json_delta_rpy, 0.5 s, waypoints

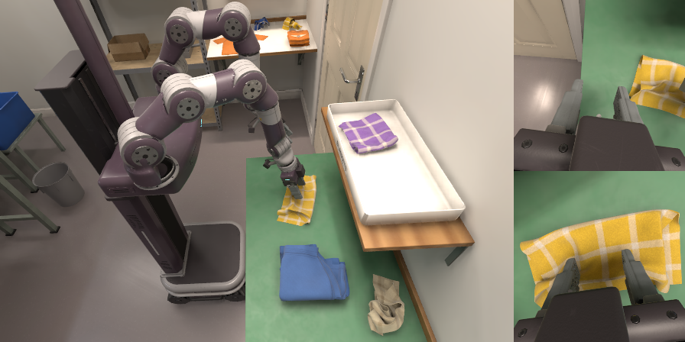R 491 -61 816, 34 -10 -94, -29 -96 0, 56. L 468 152 892, 59 -6 -81, -11 -99 0, 42. Base. Camera 375 -733 1653, -4 68 -73, 100 -2 -7

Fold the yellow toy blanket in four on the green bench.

{"right": {"position": {"x": 9.8, "y": -1.4, "z": -37.6}}, "left": {"position": {"x": 0.1, "y": 0.1, "z": 0.0}}}
